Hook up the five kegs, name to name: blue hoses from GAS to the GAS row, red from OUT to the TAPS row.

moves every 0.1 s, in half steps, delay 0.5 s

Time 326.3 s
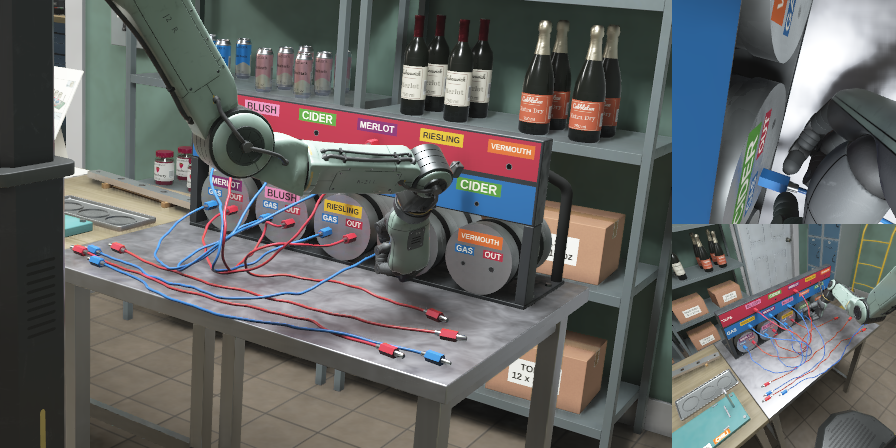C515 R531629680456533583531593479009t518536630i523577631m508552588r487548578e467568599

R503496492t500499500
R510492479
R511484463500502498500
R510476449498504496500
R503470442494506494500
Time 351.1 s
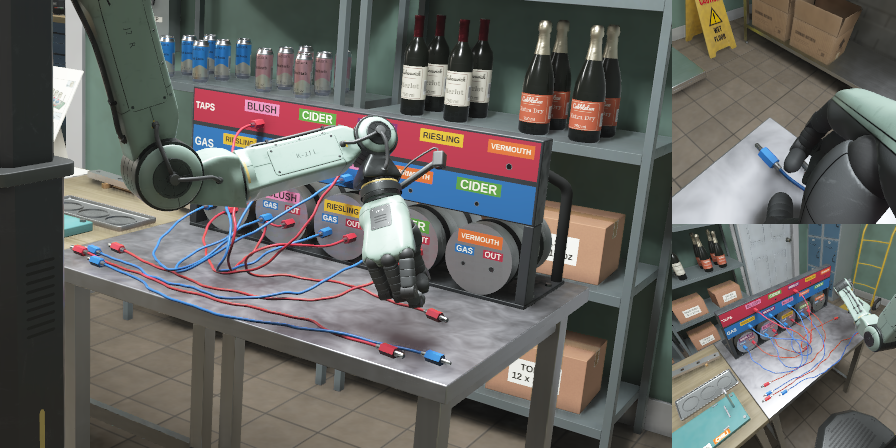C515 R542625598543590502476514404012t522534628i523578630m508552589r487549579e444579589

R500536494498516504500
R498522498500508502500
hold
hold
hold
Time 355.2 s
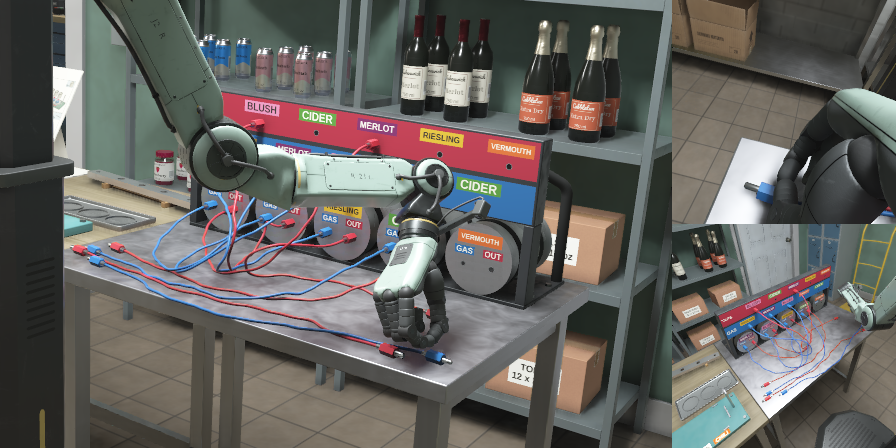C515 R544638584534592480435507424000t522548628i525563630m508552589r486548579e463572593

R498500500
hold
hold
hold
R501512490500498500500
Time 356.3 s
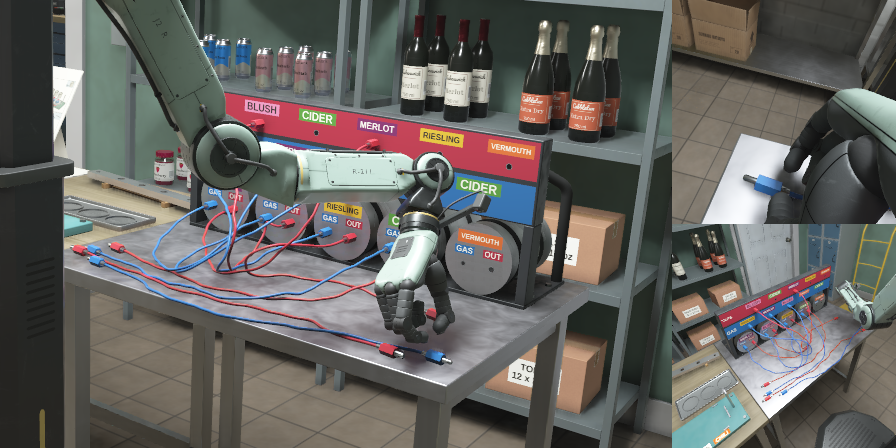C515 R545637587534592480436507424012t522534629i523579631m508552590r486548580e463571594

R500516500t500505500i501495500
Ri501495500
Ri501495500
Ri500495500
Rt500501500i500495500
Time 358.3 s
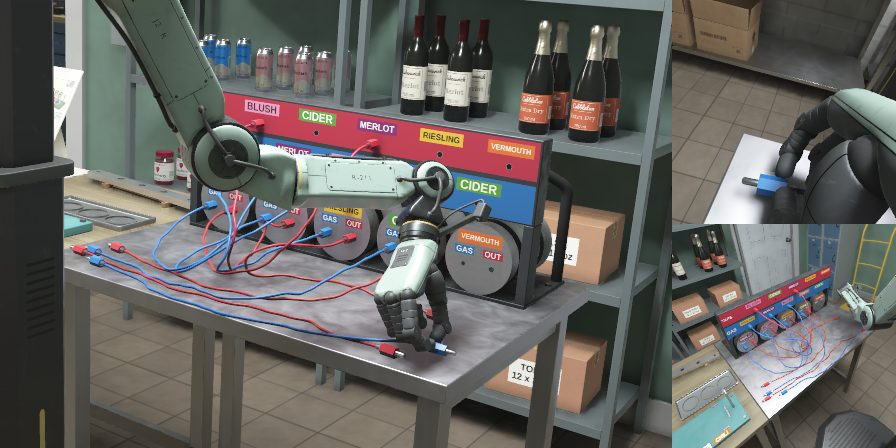C515 R545639585534592480436507423001t521540629i527569632m508552580r487548571e463572593

hold
hold
hold
hold
R500502500502500504500t500506497i501494497
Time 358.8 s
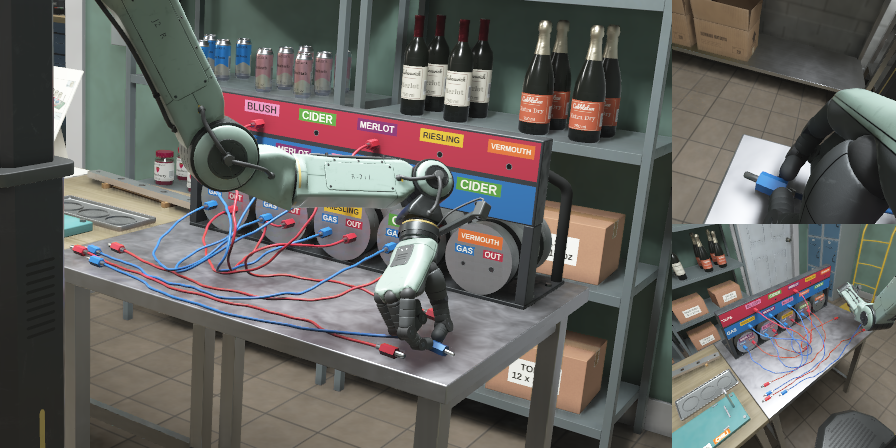C515 R545639585534592480436507423003t523539629i524568631m508554576r487551568e463572593

R500506500503500508500i501495497
R502508500503500510500t501505498
R502508500503500512500i501496498m500499501
R502506500503500512500t501504498r500500501
R500506500503500512500t500504498m500499502
R500506502503500510500m500500502r500499502
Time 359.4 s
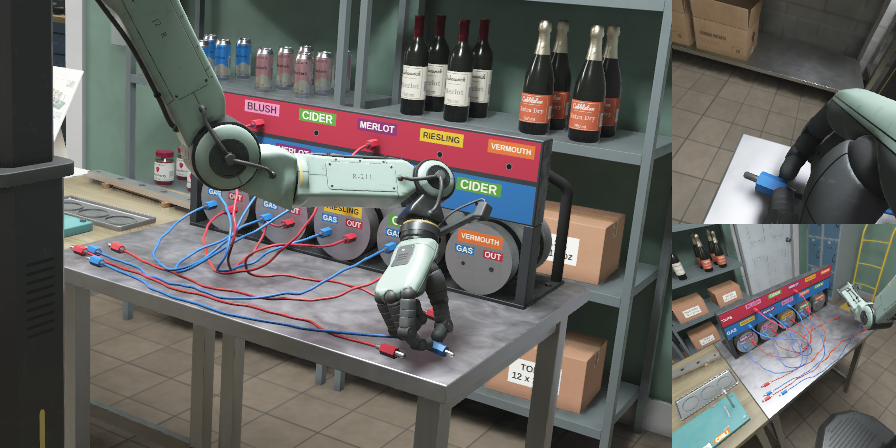C515 R545639585532593481436506423003t523539629i524568631m508554576r487551568e463571593

R500506502503500508500t500503499i500497499
R500504500502500506500t500501500i500499500m500500499r500500499
Rt500499500i500501500
hold
Rt500498500i500502500
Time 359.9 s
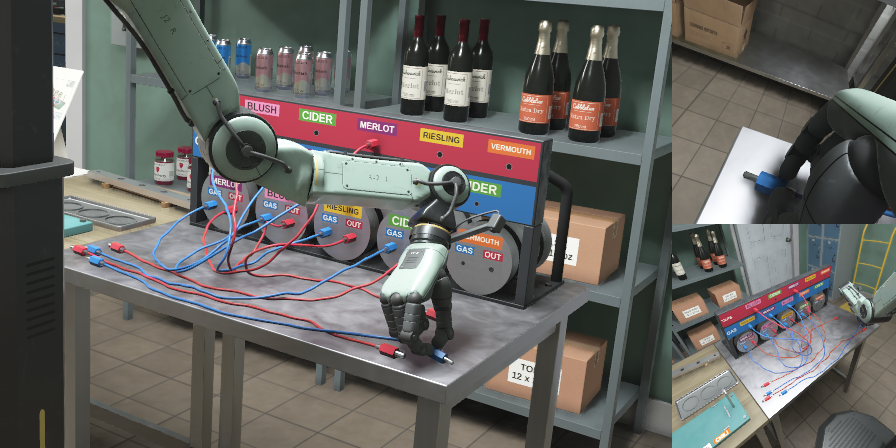C515 R545641585522596483436501423003t523539629i525568631m508553577r487551569e469568594

Rt500498500i500503500m500500501r500500501
Rt500496500i499507500m500499506r500498506
Rt500495499i499508499m500500507r500499506
Rt500497499m500500507r500499507
Rt499500500m499500506r500499506
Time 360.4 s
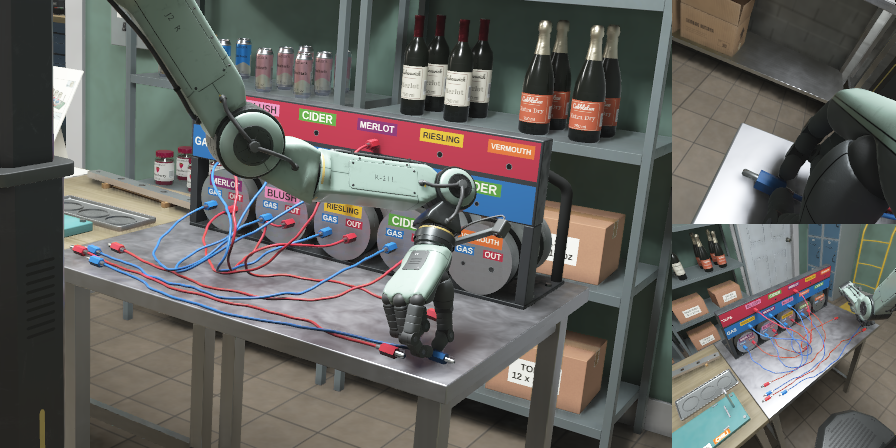C515 R544642585518597484436500423004t523538629i525569631m508553577r487551568e472567594

Rm499500505
hold
Rr500500501
hold
Rm500500501
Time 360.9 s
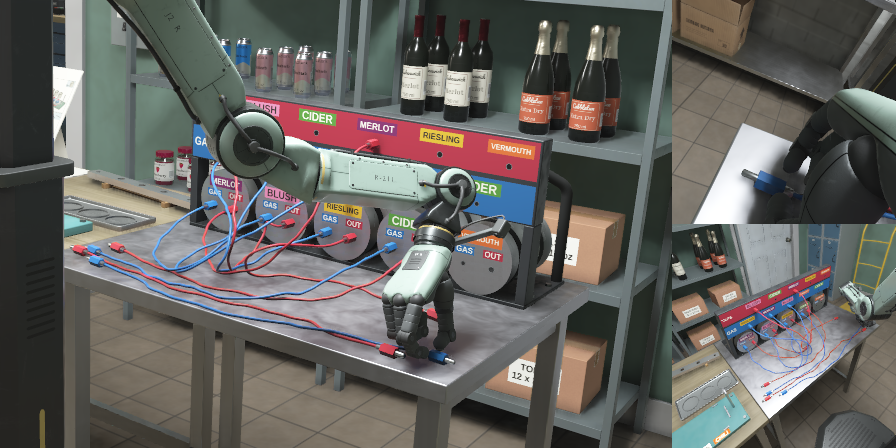C515 R544642585518597484436500423013t523533628i524578630m508553585r487549576e472567594

R502502500
R506506496
R509510493
R504508494
R502502498
hold
Rt500501500i500498500
Rt500505500i500495500
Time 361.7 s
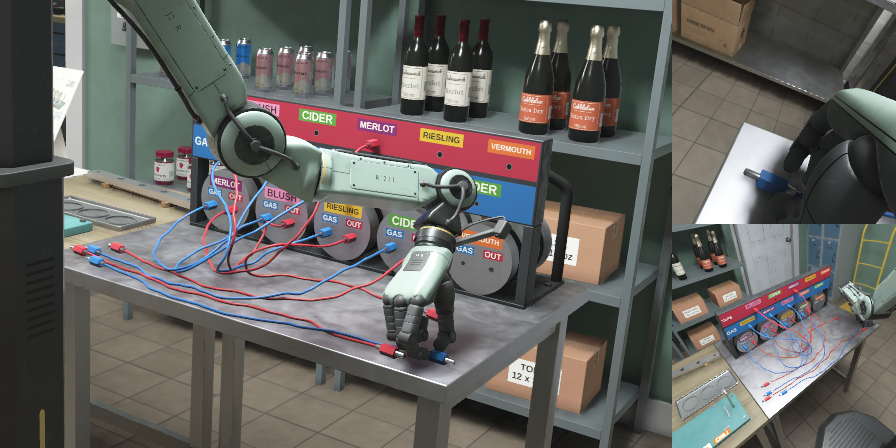C515 R545643585518597484436500423012t522534629i523579630m508553590r487548579e473566594

hold
Ri500495500
Ri500495500
Rt500501500i501495500
Rt500502500i500499500
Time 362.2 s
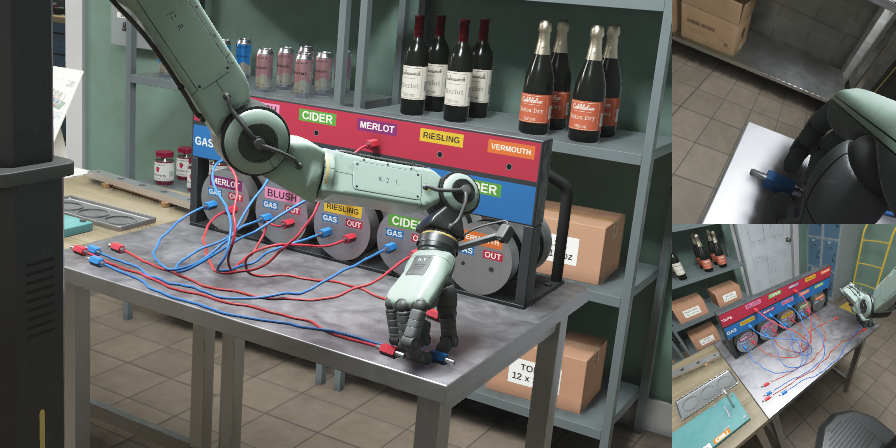C515 R546644584518597484436500423012t522535629i523578630m508553590r487548579e474566594

Rt501501498i501497498m500500499r500500499
R500498500m500500497r500500498
R500490500t501503498i501495498m500500496r500501497
R500480500
R500476500r500500498
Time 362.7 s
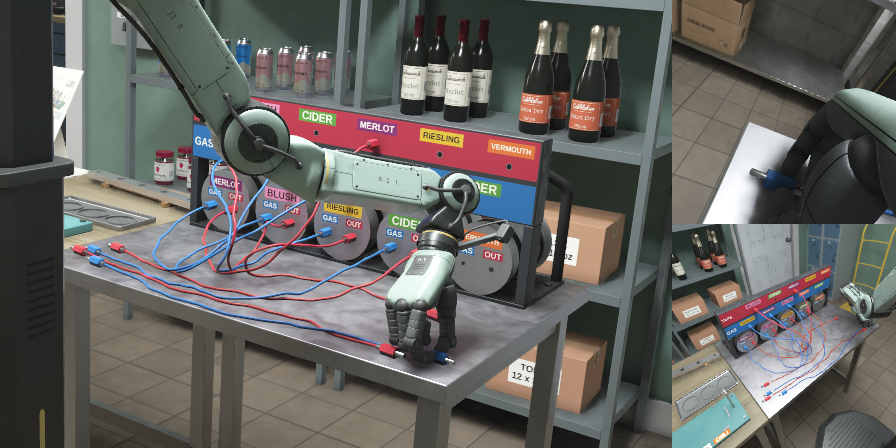C515 R546644584518597484436500423004t522539629i524571631m508553590r487548579e474566594

R498476500m500500499
R498486500t500504499
hold
hold
R504490500500496496500
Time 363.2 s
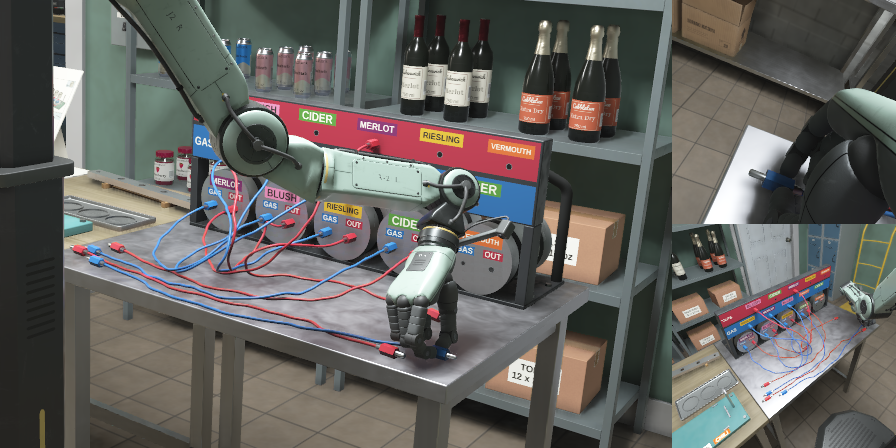C515 R546641584518597484436500423003t523539628i525570630m508553586r487549576e473566594

R508476503503490490500
R509462509503486484500
R511454515505480482500
R511450533505474484500
R508450551505472486500
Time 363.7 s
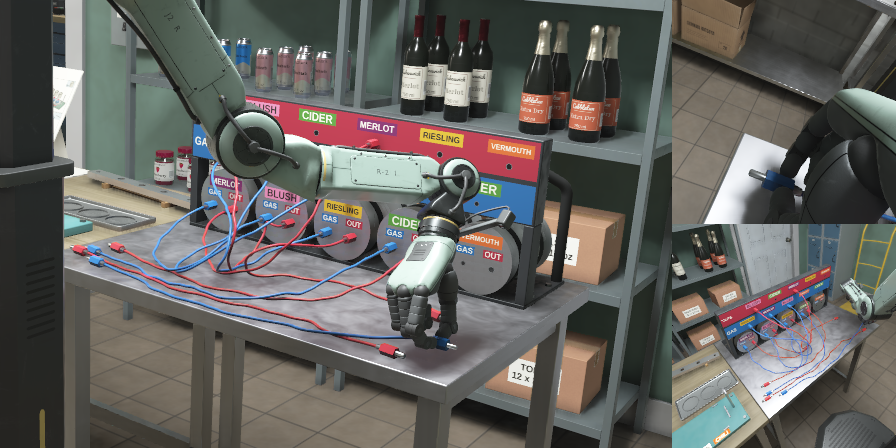C515 R546638584518597484436500423003t522539628i525570631m508553585r487549575e472567594

R502454570503468492500
R497458586500466498500
R497462594500464500500
R497464594500464500500
R497466594502464500500
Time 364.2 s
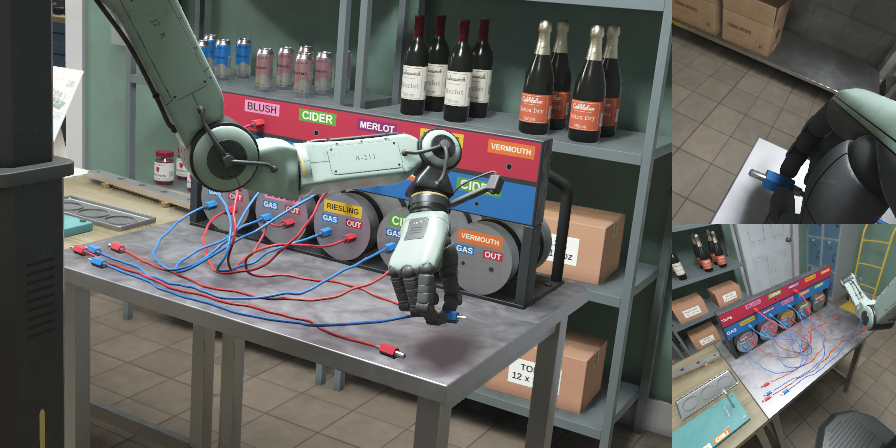C515 R549628589532594493450511414003t522539628i525570631m508553585r487549575e462572592

R497468594502464500500
R498472596500466498500
R498476596500466498500
R497478594502464500500
R493480588502464500500
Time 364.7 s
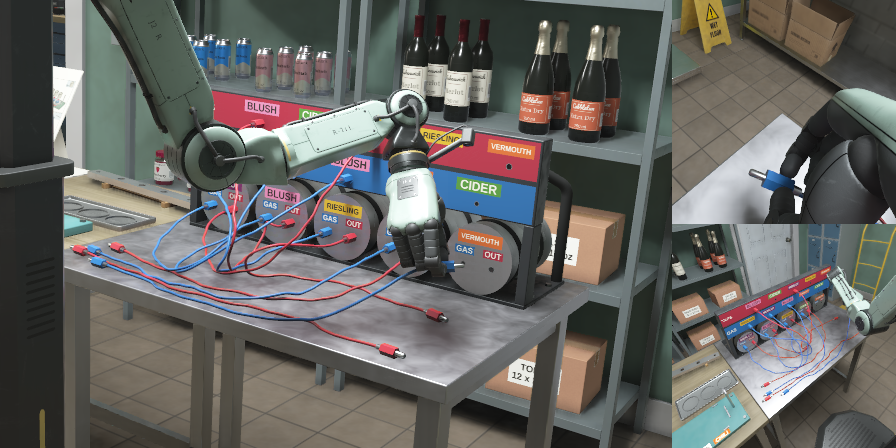C515 R549616612536593505480513403003t522539628i525570631m508553585r487549575e457573598

R484480575502464498500
R477476564502464498500
R470474554502464500500
R464472545502464500500
R461472539502466500500
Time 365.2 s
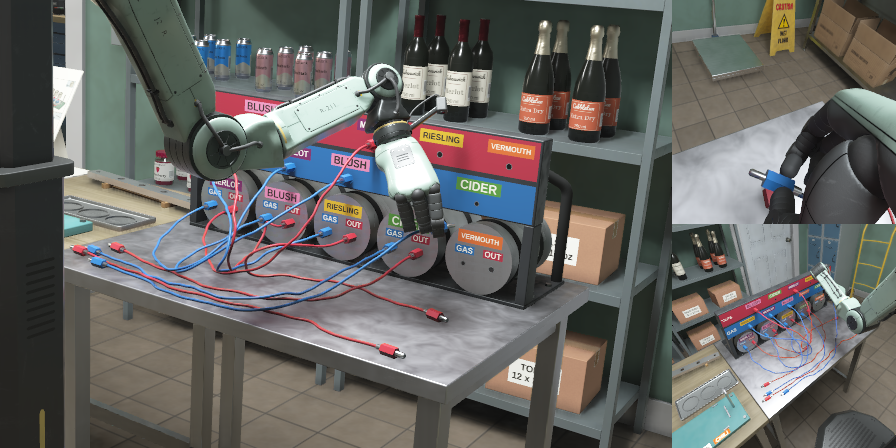C515 R548608640532593517514513402003t522539628i525570631m508553585r487549575e456571606

R459472533502466500500
R462478529502464500500
R468488528502464500500
R484512525502468498500
R500532522502470498500
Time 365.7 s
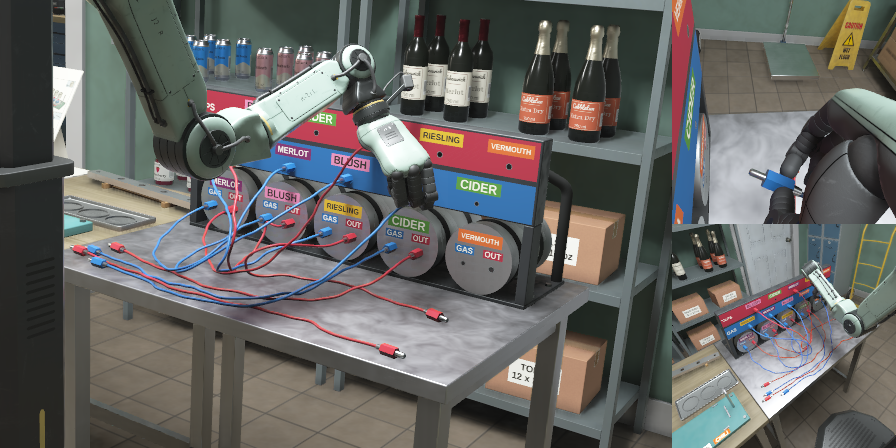C515 R541602658525593528547514413003t522539628i525570631m508553585r487549575e451572608

R509538517502476498500
R511532511502484498500
R508520505
hold
hold
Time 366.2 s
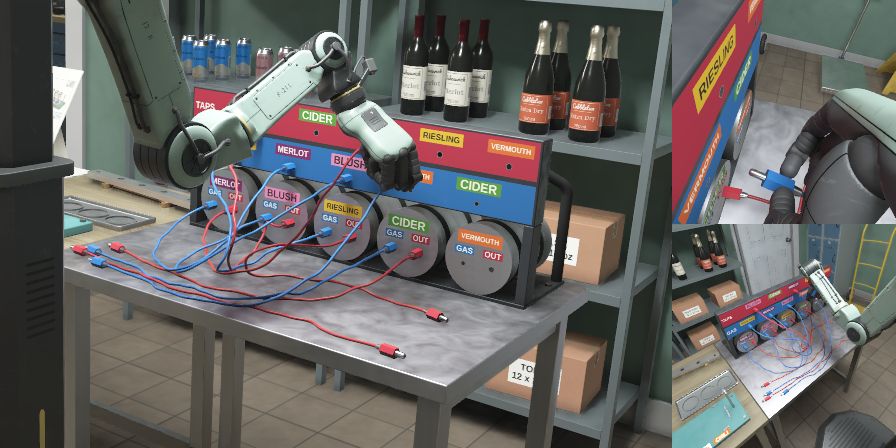C515 R532598666515592536573514433003t522539628i525570631m508553585r487549575e445575605

R507498509500500500500
R513496517498498502500
R513496517496498502500
R511496515
R507500511
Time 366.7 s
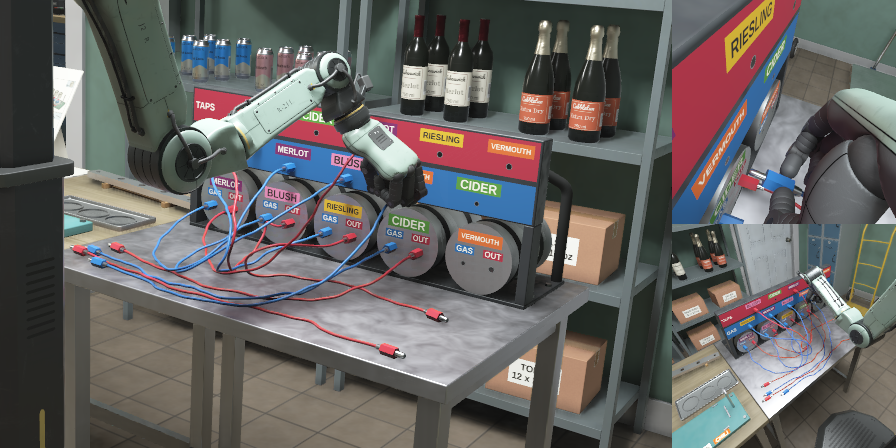C515 R533605669511592538581514443003t522539628i525570631m508553585r487549575e444576602

R507498509
R505498508
R505500508
R504500506
R502498504500500500500
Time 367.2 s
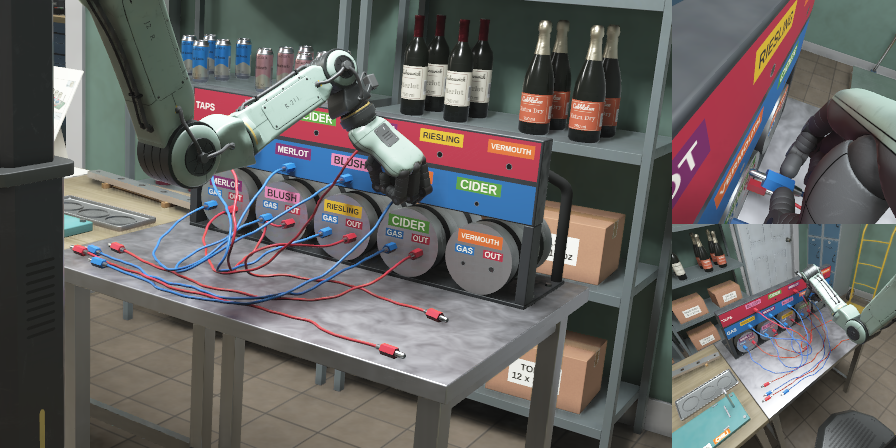C515 R536604673510593536581514444003t522539628i525570631m508553585r487549575e447574606

R502498504t502504499i500495498m500500499r500501499
hold
Rt503506498i501494497m500500498r500500499
Rt503507498i501493497r500500499
R500498502t503507497m500500498r500500498
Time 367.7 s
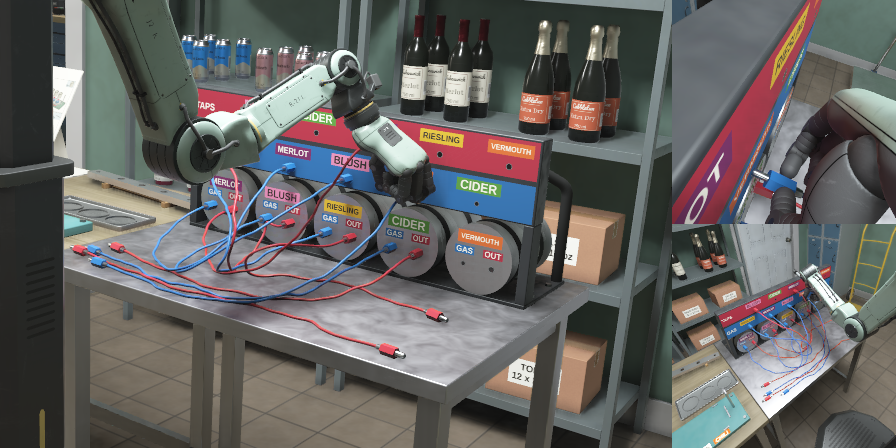C515 R537604674510593537581514443002t521540628i525570631m508553585r487549575e448574607

R496498494t503508497i502492496
R493500487
R493500489t502509496i502491495m500500498r500501499
Rt501508497m500500497r500501497
Rt500506497i500493496m500500496
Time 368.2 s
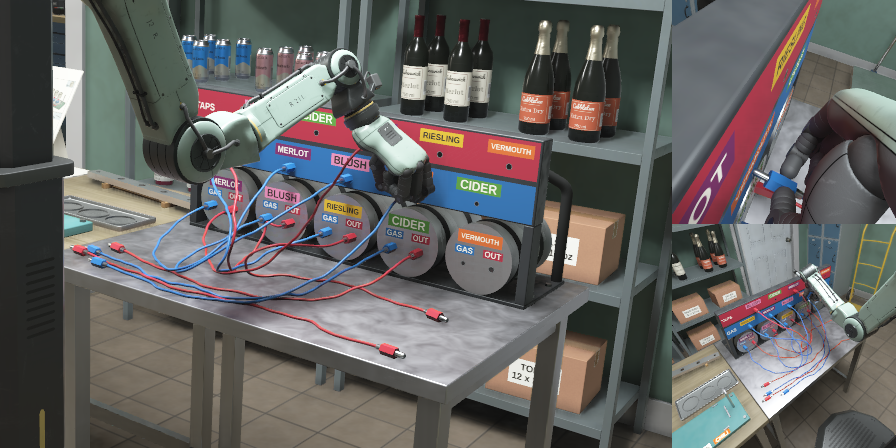C515 R537604675510593536581514443001t522540628i524569631m508553583r487549574e448574607

R500500500r500501497
Rm500501498
Rm500501498r500501498
hold
hold
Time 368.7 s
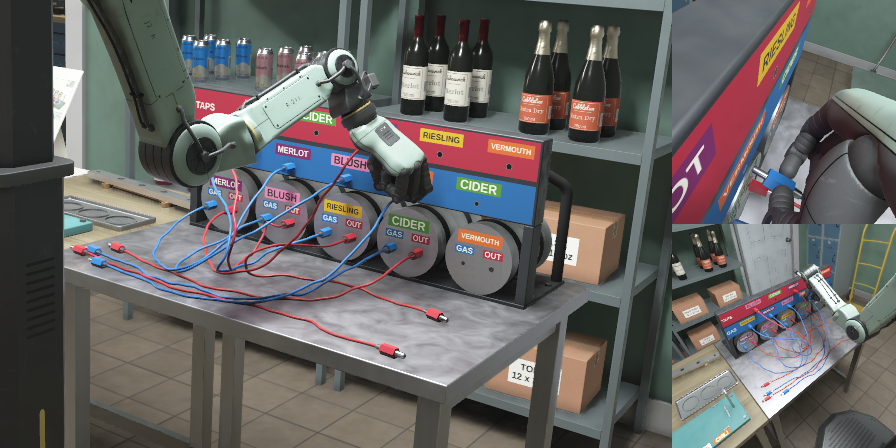C515 R536604673510593537581514443001t524540629i525569631m508553580r487550571e447574606

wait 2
R502500500498496502500
R502498500496492504500
R502498500494492506500
R502500500494492506500
R504500504496492504500
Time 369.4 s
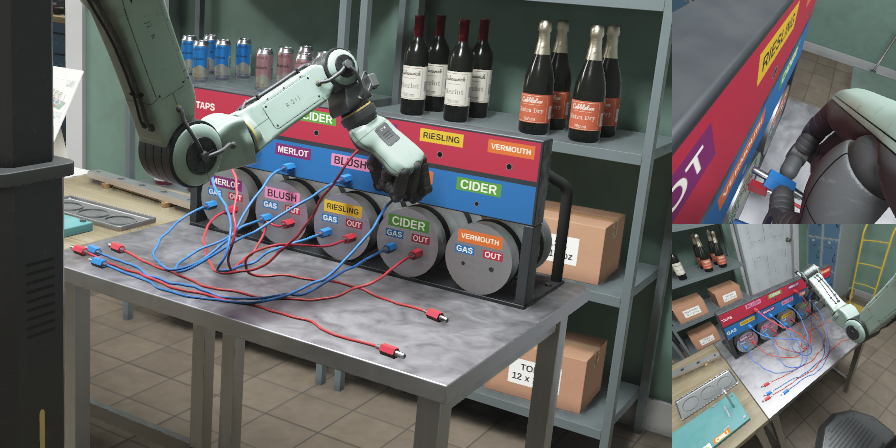C515 R536604673510593536581514443002t523540628i524569631m508554576r487552567e447574606

R505498508498494502500
R507498511
R507498511
R503500508
hold
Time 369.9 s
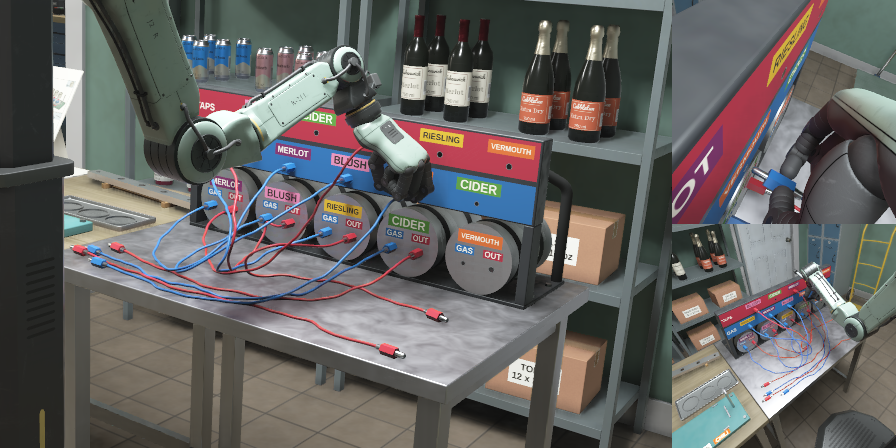C515 R536604673504594533584514448002t523540628i524569631m508554576r487552567e449573607

Rt501508497i502491495
Rt501509497i502490495
Rt501511496i502489494
Rt502512495i503487493
Rt502515493i503484490
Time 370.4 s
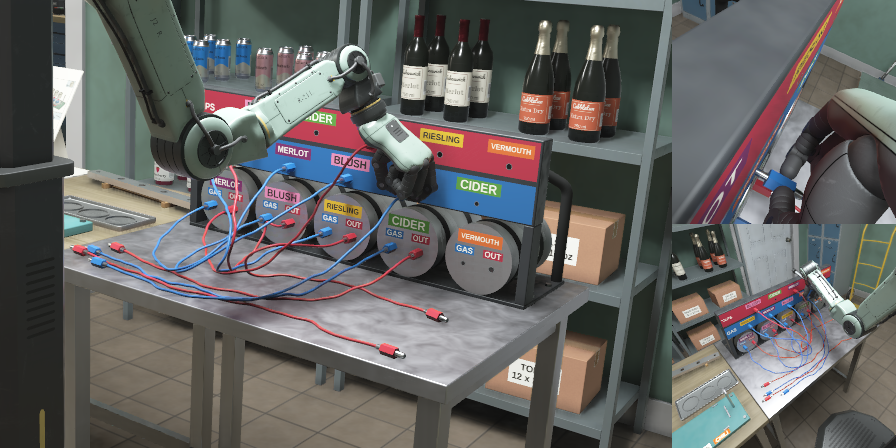C515 R537604675503595532585515450002t523540628i524569631m508554576r487552567e451572609

R502498502502502498500t502516493
R502494504504502496500i500483489
R497490508506502496500t502515492
R497490508506504496500
R500492504506504494500
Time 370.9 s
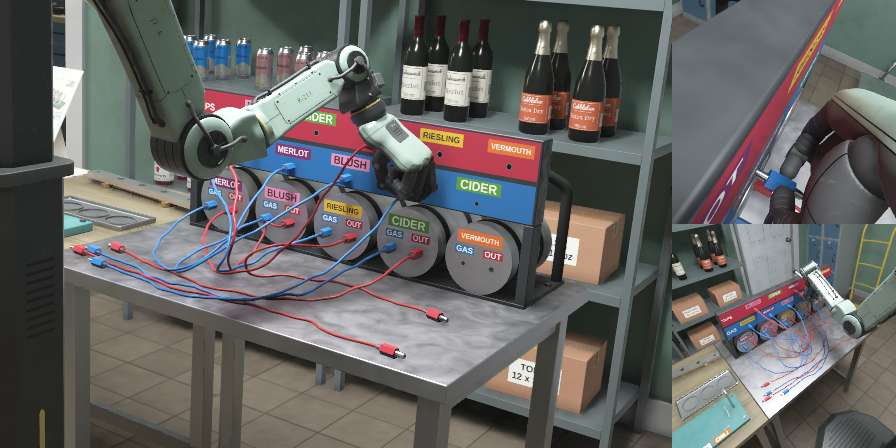C515 R537604675503595532585515450001t523541629i525569631m508554576r487552567e451572609

R502492504506504494500
R504492506506504496500
R505490508506504494500
R507490513506504494500
R509490517506502494500
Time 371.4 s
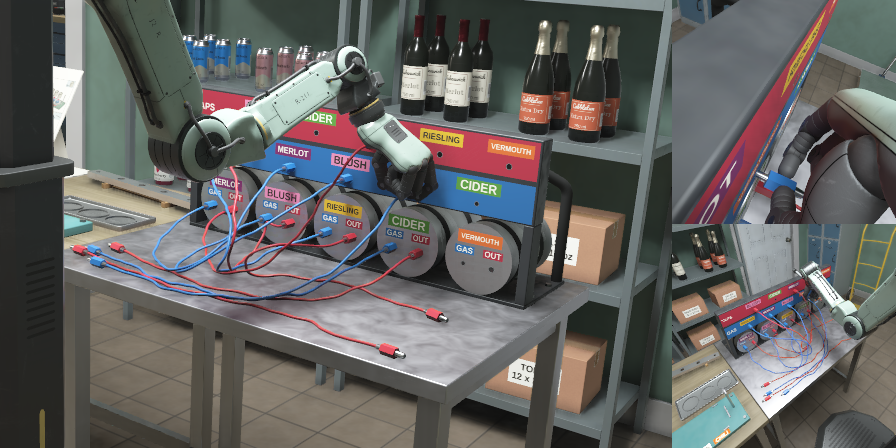C515 R537603675505593535584515448001t522541629i526569632m508554576r487552567e450573608

hold
Rt506516491
hold
hold
hold
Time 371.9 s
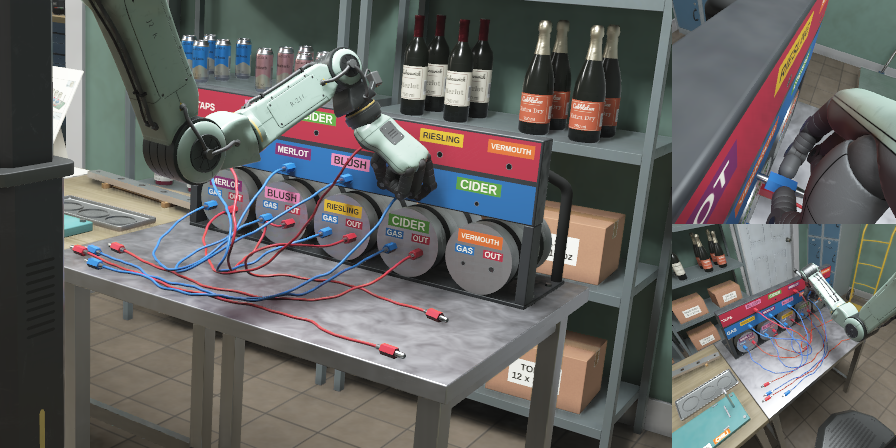C515 R538603676510592539583514445001t521541629i525569632m508554576r487552567e449574607

hold
R502496504t503508496i501491495
R500502500t500501500i500499500
R500502498t500499500i500501500
R498502498502500500500t500499500
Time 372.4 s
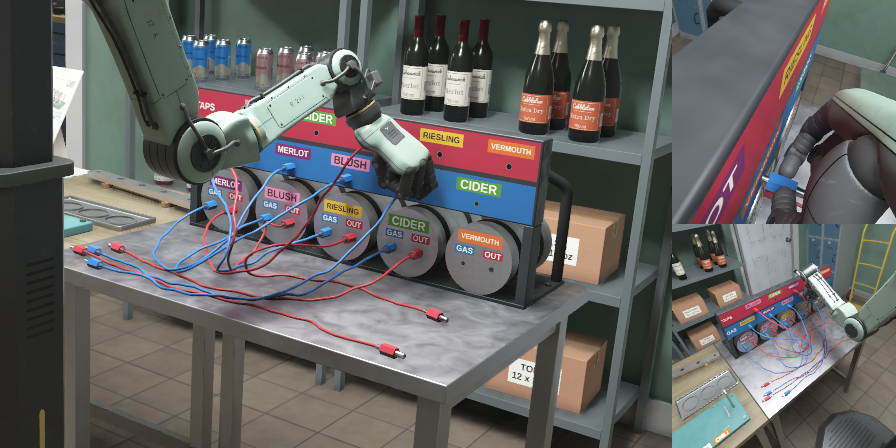C515 R538603677511591540583514445001t521541629i525569632m508554576r487552567e448574607

R493506491502500498500t500499500i500501500
R485506483504500496500t500498500i500501500
R482506478506502496500t500494500i500506500m500500501r500500501
R482506478506502496500t500491500i499509499m500499506r500498505
R489502487t501495499i498508498m500500507r500497508
Rt501500500i499502499m500500507r500497508
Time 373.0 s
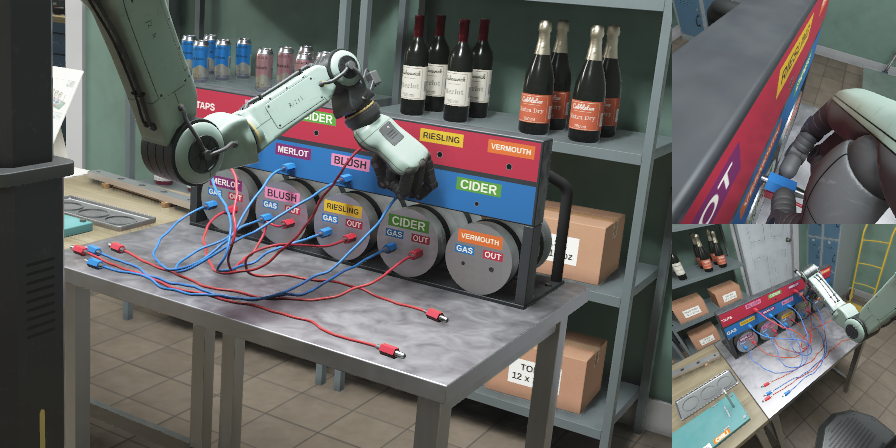C515 R538603677511590541583514446003t521540629i525570632m508554576r487552567e448574606

Rt501503500m500500507r500499506
Rt501501500m500499507r500500505
Rt500504500i500496500r500500503
Ri500495500
R500500500i500495500
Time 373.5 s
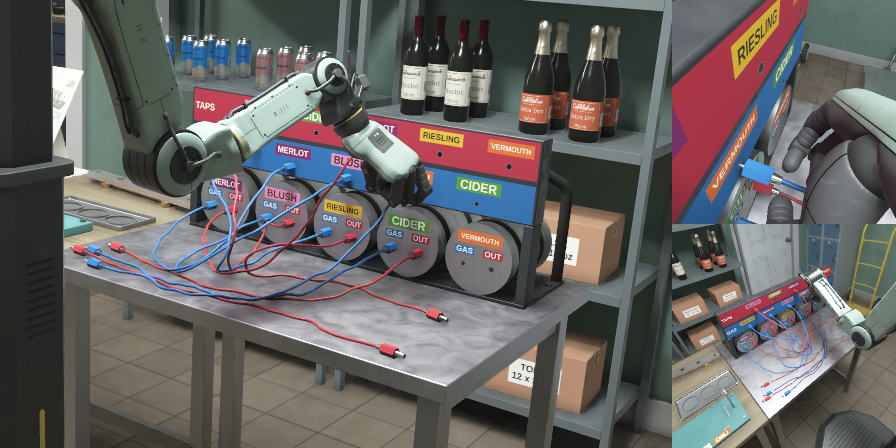C515 R534604672514588545583514446015t521532629i524579631m508553581r487549572e442577600

Rt500502499i501495500
Rt500502499i501495500
Rt500502500i501495500
Rt500502500i500495500
Rt500503500i500495500
